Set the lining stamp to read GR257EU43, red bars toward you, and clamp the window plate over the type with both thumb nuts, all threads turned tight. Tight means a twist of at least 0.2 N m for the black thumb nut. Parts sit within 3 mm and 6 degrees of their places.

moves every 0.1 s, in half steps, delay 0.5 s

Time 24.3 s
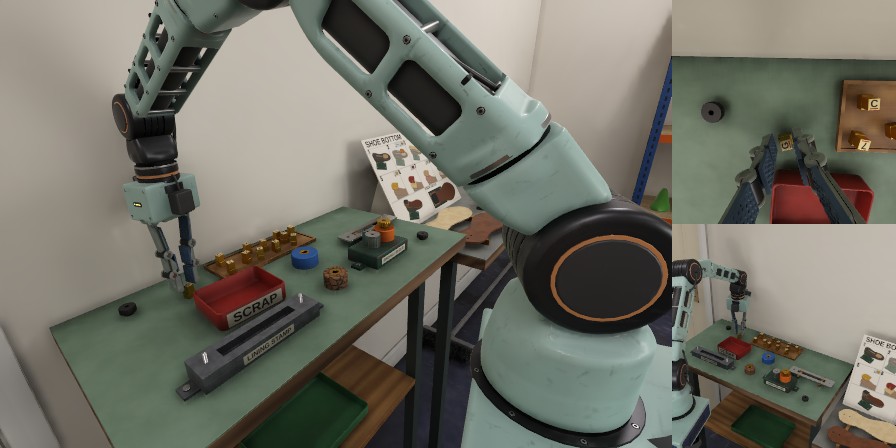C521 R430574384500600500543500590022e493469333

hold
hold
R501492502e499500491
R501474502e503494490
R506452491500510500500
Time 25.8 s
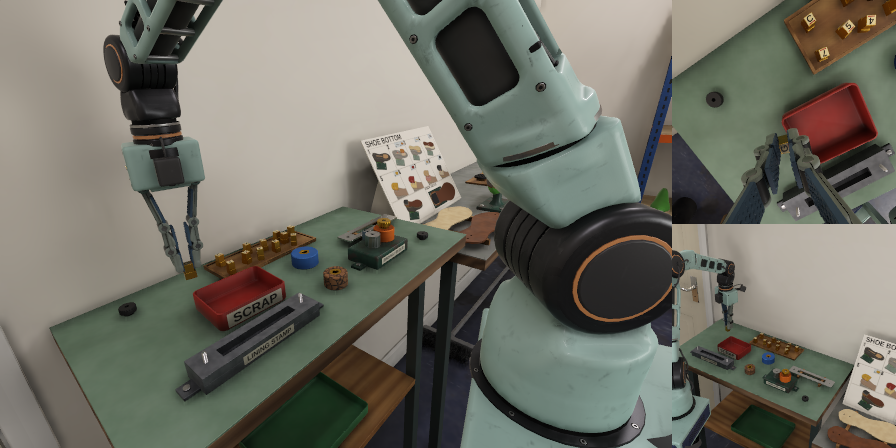C521 R444556367499600501593500536012e510454317

R543526444499570498500
R530530463499548498500
R514530482500524500500
R504522495
R500510500500502500500
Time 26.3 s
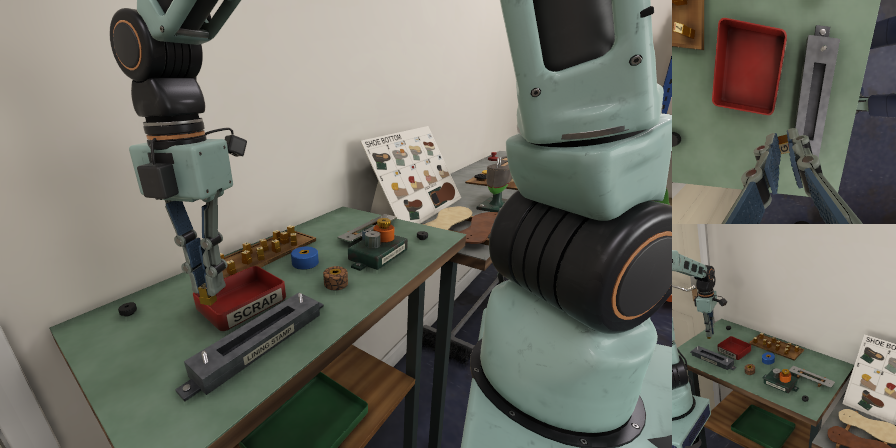C521 R458556348500600501591501459012e526447310

hold
hold
R500500500
R499504498
R499506498
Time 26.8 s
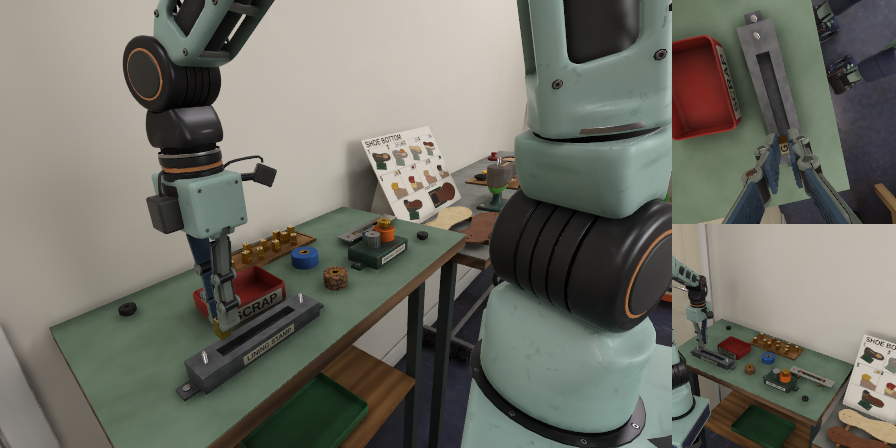C521 R463563341500600501574500433012e530446308

R499508498
R500510500e490504490
R500510500
R499510498
R499510498
R499510498
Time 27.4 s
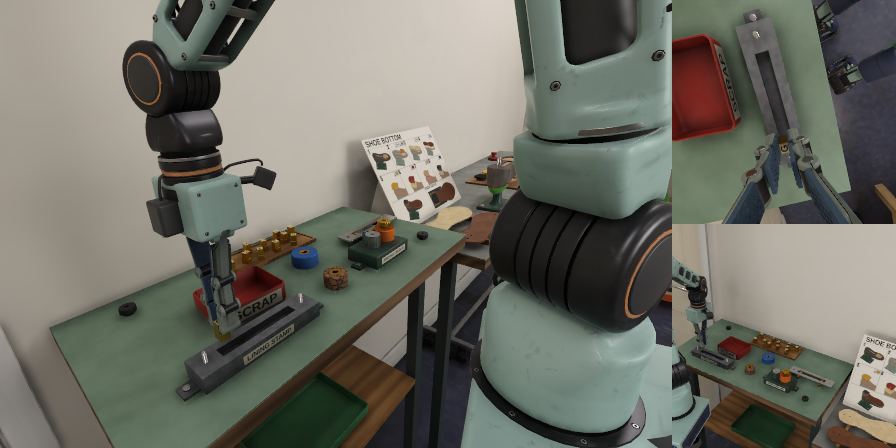C521 R463564341500600501574500433012e530446308

R500510500
R500510503
R498508501
R499508498
R500510497
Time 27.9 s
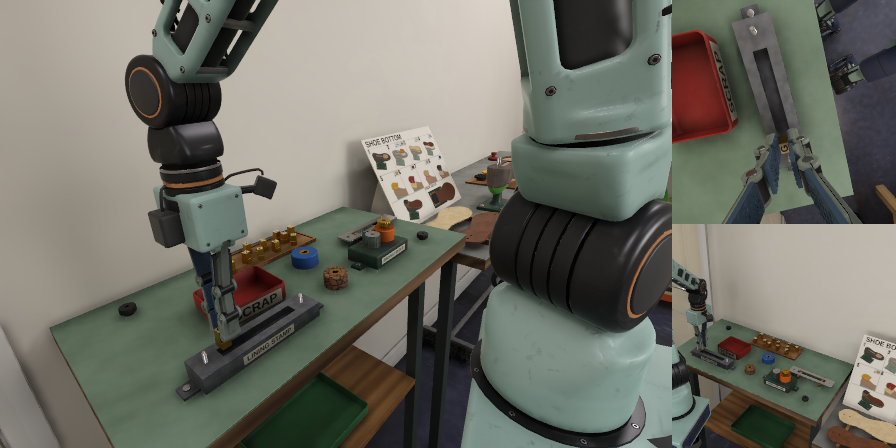C521 R463567340500600501574500433012e527447306

R499510498
R499510498
R499506498
hold
hold
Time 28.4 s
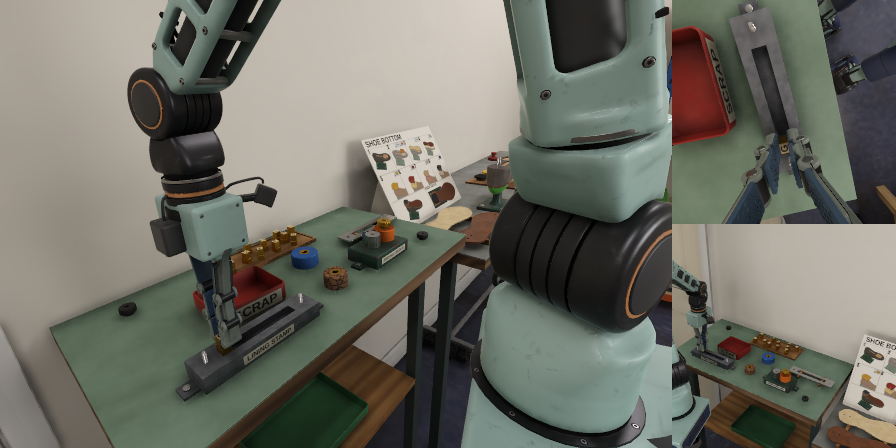C521 R463570340500600501574500433012e525448306

R499500498498500501510
hold
hold
hold
R501492502
R500472503
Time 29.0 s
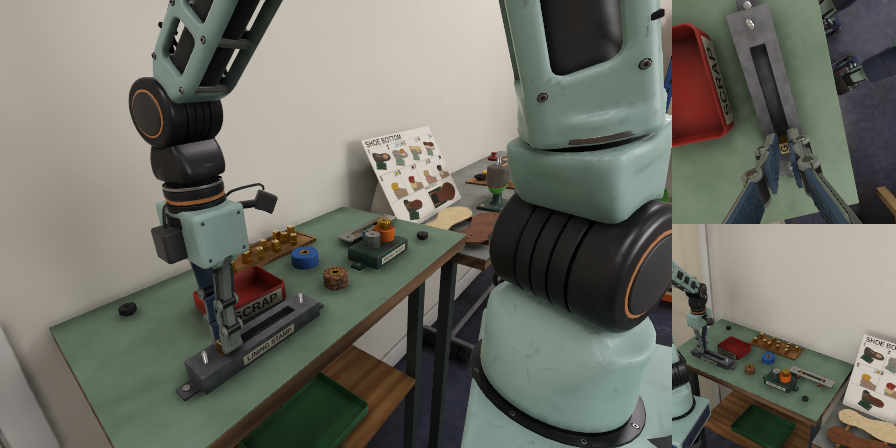C521 R463571340500600501574500433012e524448305

R495456521500490500500
R491452556502470499500
R487458588500452497500
R483470609499442498500
R480482616500440500500
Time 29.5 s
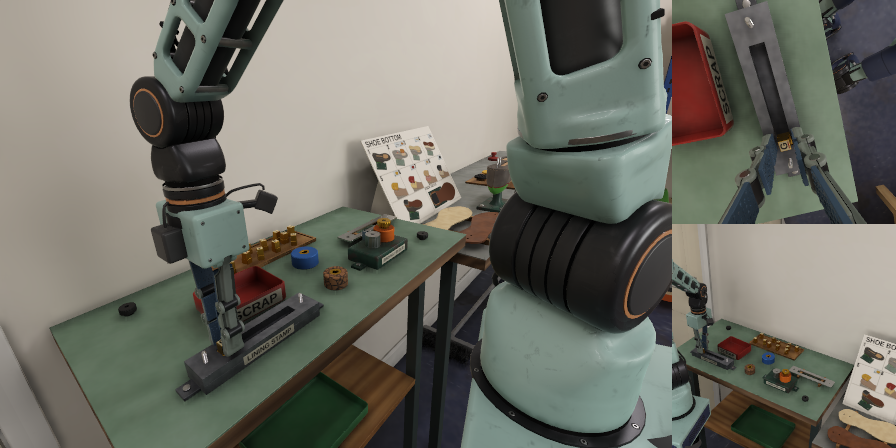C521 R463570340500600500574500433022e526447306

R481490617500438500500
R483494616500436500500
R481498617501436502500
R481502617501436502500
R481506617501438502500
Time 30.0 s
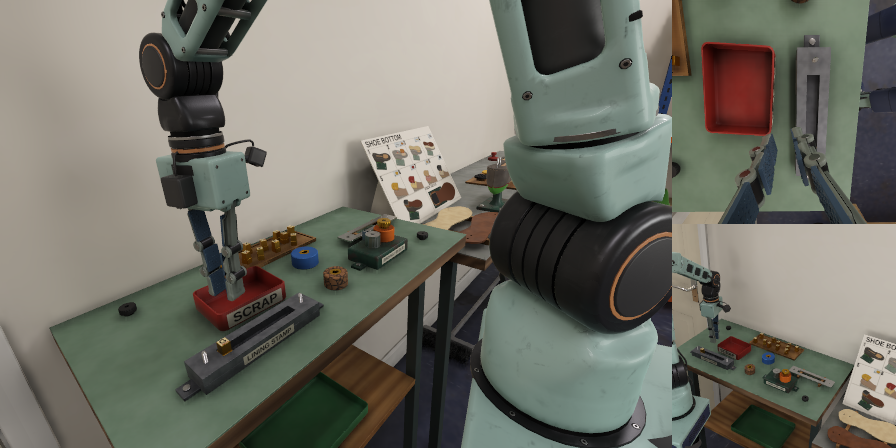C521 R460559361501600500594500465022e519450313

R482512615501438502500
R483516613503438500500
R484524603503444500500
R487530584501454502500
R491532559501468502500
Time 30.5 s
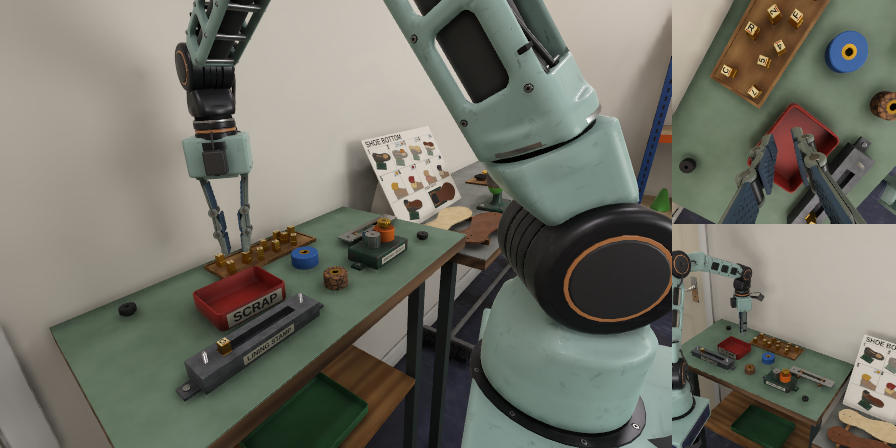C521 R456558390501600500598499519022e507457327

R496530528501484502500
R497522510
hold
R499502498
hold
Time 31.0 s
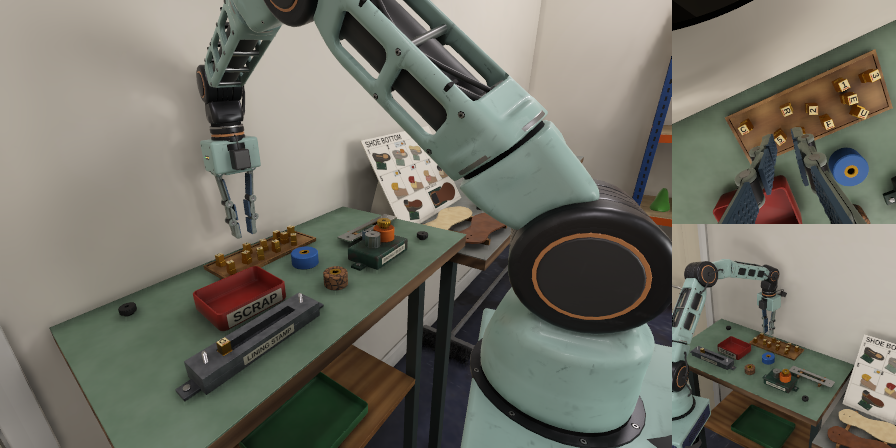C521 R452564420501600499573500568022e498473351

hold
R500508500500498500497
R500514500
R500514500
R500508500
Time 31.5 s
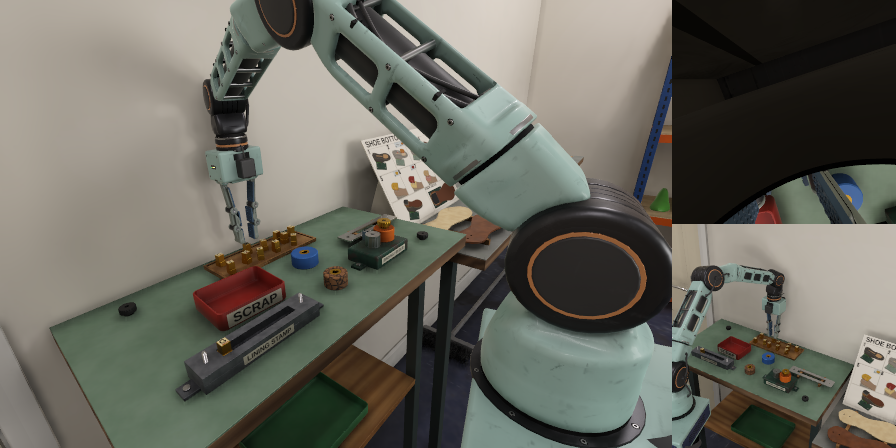C521 R451568422500600500570500571022e497474352

R500510500
R500516500
R500514500
R500508500500500500481
R500504500
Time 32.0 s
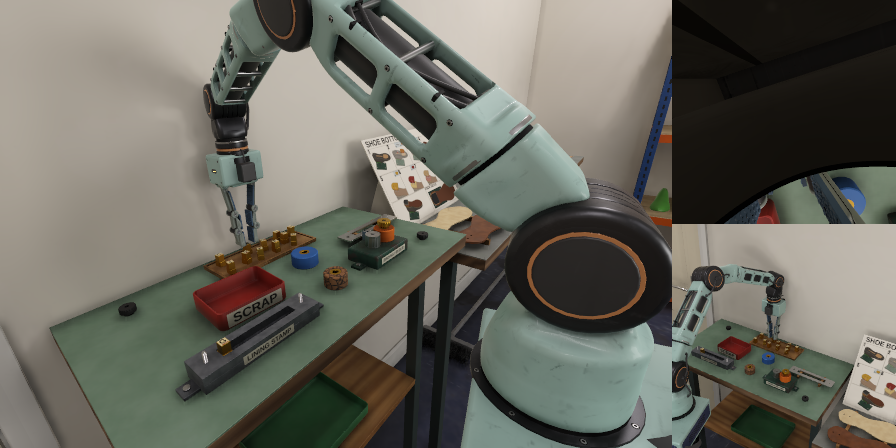C521 R451571422500600500570500572019e497475352

hold
hold
hold
hold
R500498500
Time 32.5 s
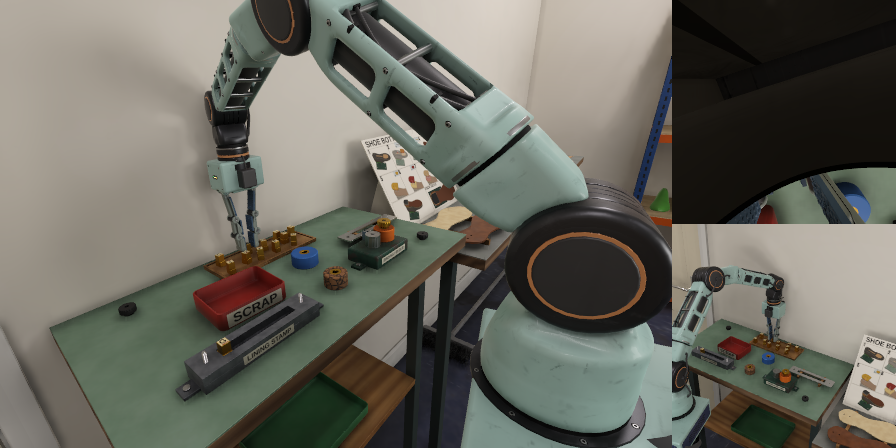C521 R451573423500600500570500572013e496475353

R500482500e499496491
R501460494500496500500
R507442468500480500500
R514436438500464500500
R519446407500448500500
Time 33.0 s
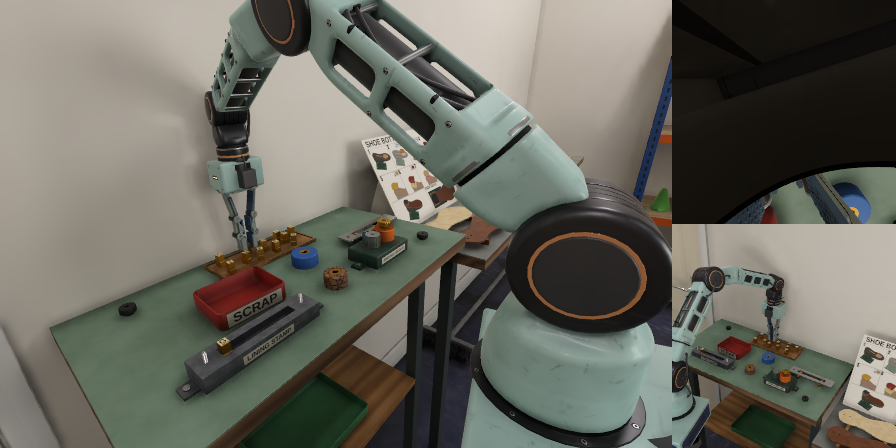C521 R451573422500600500570500572012e496475353

R521462393499438498500
R522474388499434498500
R523482385499434498500
R524488384499432498500
R523492385499432498500
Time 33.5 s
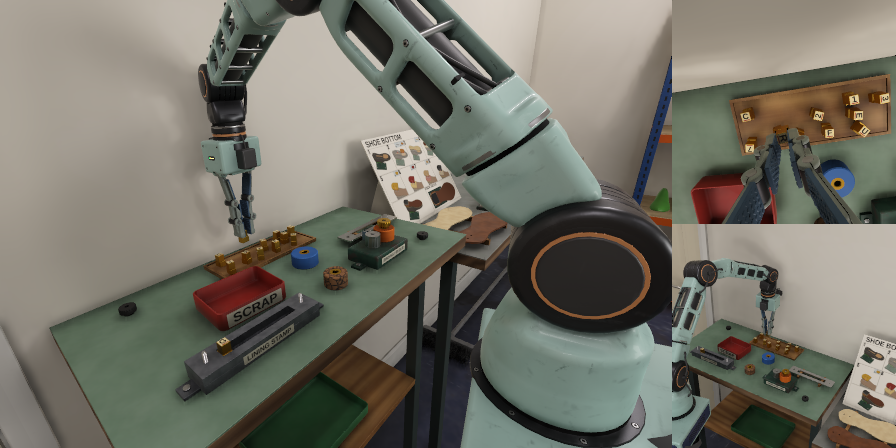C521 R454560410500600501549500587012e504463342

R523498385499432498500
R523502385499434498500
R524508386499434498500
R521514393497438500500
R517524411497448500500
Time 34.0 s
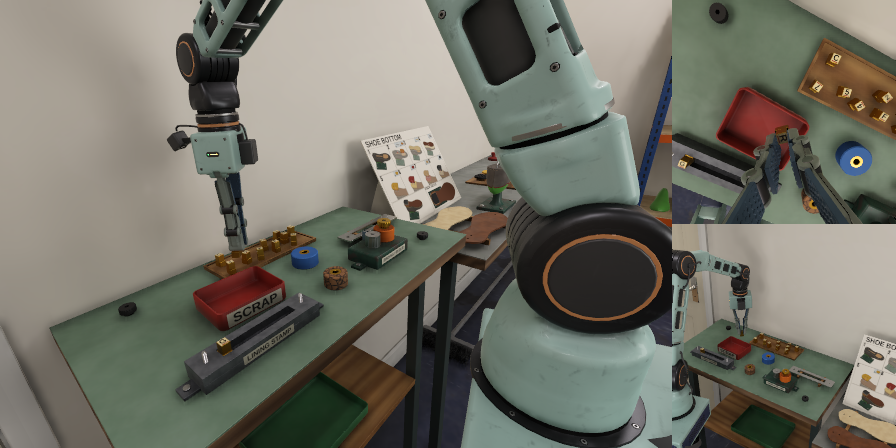C521 R459555382500600501494499600012e518452329

R513528433499460498500
R508530460499476498500
R503526483
R502516496498498501500
R500504500
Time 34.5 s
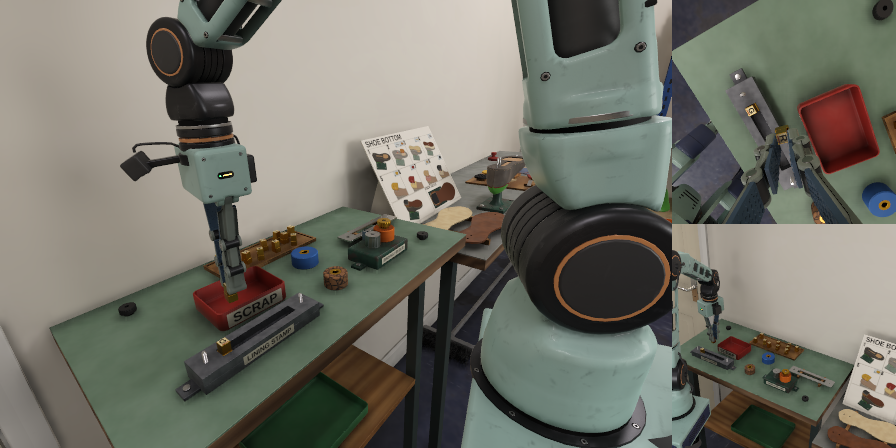C521 R464558351500600501437499578012e534445320

hold
hold
hold
R500504500
R498508501
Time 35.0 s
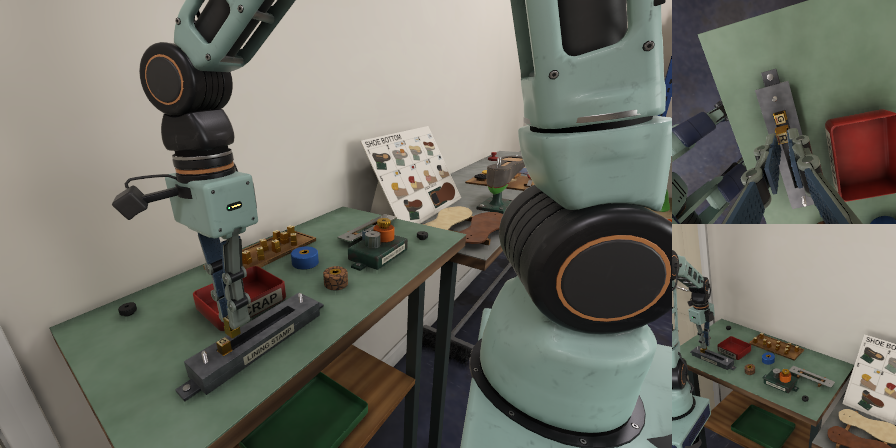C521 R466564343500600500426500567012e535445318

R498510501
R500510500
R500510497
R499510498
R500510500
R500510500
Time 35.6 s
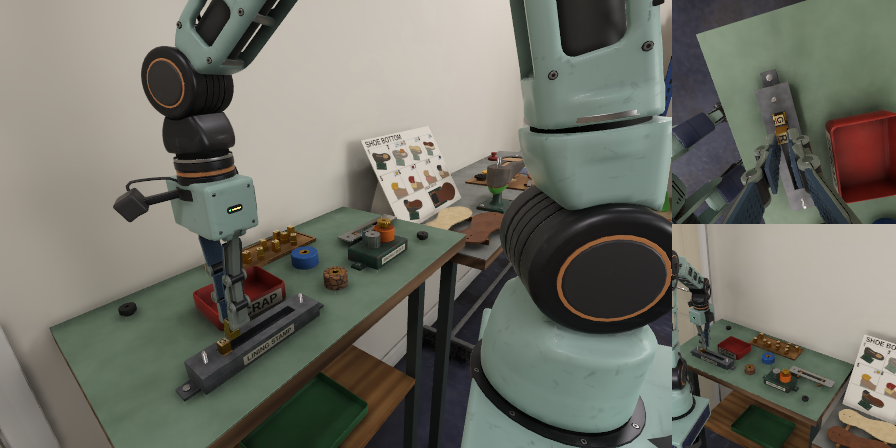C521 R466565343500600500426500567012e534445318

R500508500
R500508500
R499510498
R498510497
R498510497
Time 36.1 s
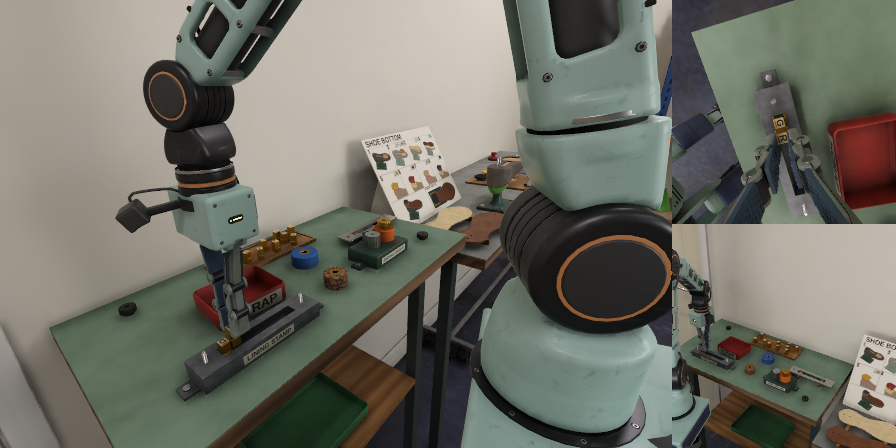C521 R466568343500600500426500567012e532445319

R499508498
hold
hold
R499500498500500500510
hold
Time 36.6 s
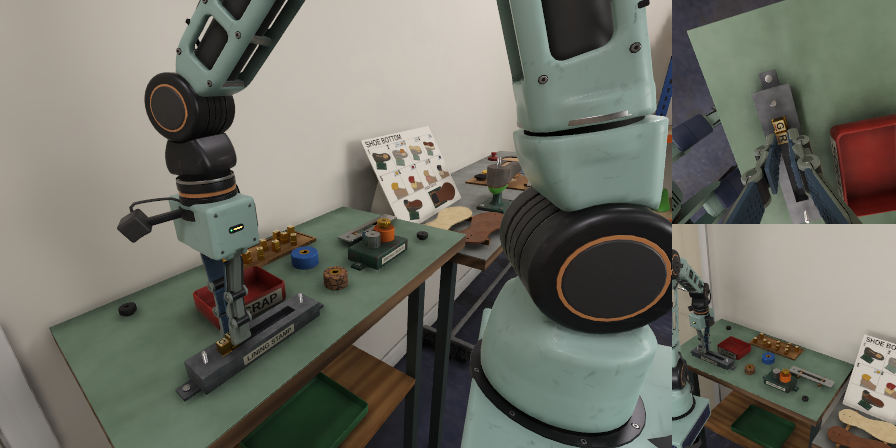C521 R465571343500600500426500567012e530446319

hold
hold
R500496503
R500480503500502500500
R500460510500508500500
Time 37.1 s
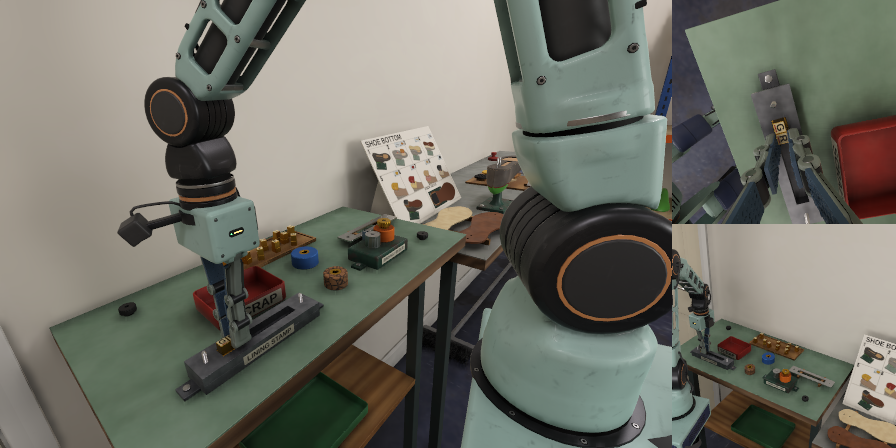C521 R465571343500600501426500567016e530446319

R496450545500530500500
R492454585500554500500
R490466609499570498500
R489478617499576498500
R486488621500578500500
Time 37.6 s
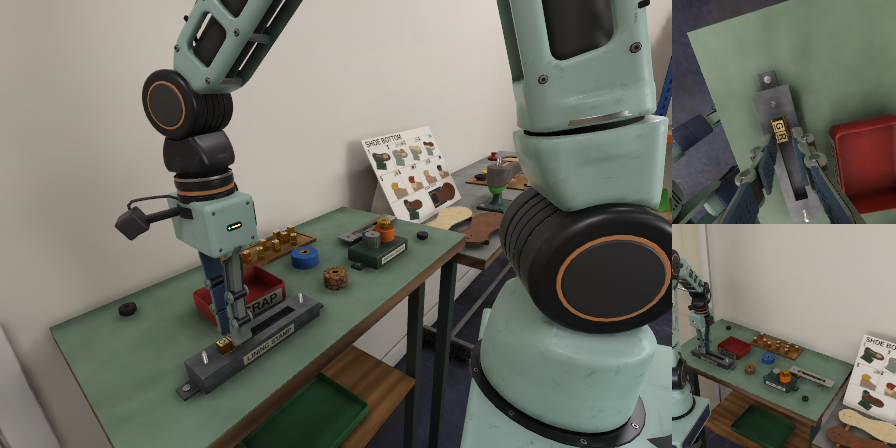C521 R465568343500600500427500568022e531446319

R488494623501580502500e445524530
R489498621503578500500
R487500618502578499500
R488504620502578499500
R489508621503580500500
